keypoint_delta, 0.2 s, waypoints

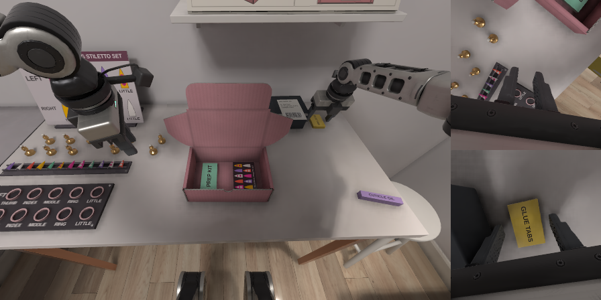R 351 428 517, 0 97 25, 100 0 -1, 69. L -207 281 252, 0 99 14, 35 13 -93, 24. Base. Head 0 50. Camera 452, 0 77 64, 100 0 0

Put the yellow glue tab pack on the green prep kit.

R500507500500500500500500500 L500500500 B500500500 E500500
